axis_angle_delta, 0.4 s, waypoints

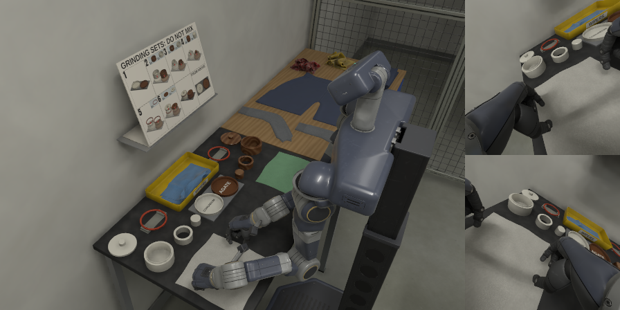R 324 204 50, 2 18 -98, 100 -1 2, 19, tips 15 23 124, 15 70 125, 7 43 74, -10 40 66, -21 39 60. L 323 384 46, 2 -18 -98, -100 0 -2, 20, tips 15 -23 124, 15 -70 125, 7 -44 74, -10 -40 66, -21 -39 60. Base. Camera -92 982 1170, 38 -68 -63, -87 -49 1

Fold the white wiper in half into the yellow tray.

right position: 0.0 -0.1 -1.1; gripper: 1.9; thumb: 0.0 0.0 0.0; index: 0.0 0.0 0.0; middle: 0.0 0.0 -0.1; ring: 0.0 0.0 0.0; little: 0.0 0.0 -0.1
left position: 0.1 -0.1 -1.1; thumb: 0.0 0.0 0.0; index: 0.0 0.0 0.0; middle: 0.0 0.0 0.0; ring: 0.0 0.0 0.0; little: 0.0 0.0 0.0
base: 0.0 0.0 0.0
